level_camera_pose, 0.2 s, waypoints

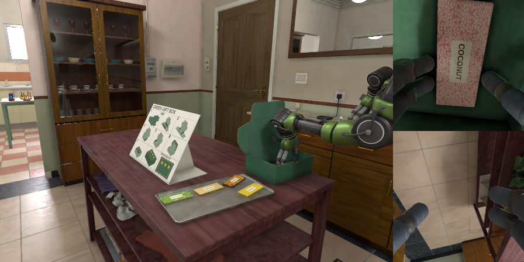R 780 231 1161, -34 92 20, -79 -16 -59, 60, tips 0 -39 145, 12 38 147, -12 38 146. L 412 409 1019, 0 100 0, 82 0 58, 47, tips 0 32 146, 12 -32 147, -12 -32 147. Base. Camera 431, 0 24 97, 100 -1 0
R695558540466592520421484441060t500500500i500500500m500500500 L603602505500600500582500558047t500500500i500500500m500500500 B500500500

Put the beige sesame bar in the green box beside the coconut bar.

Rm500500501 L603602505500600500582500558058t500506500i500495500m500494500
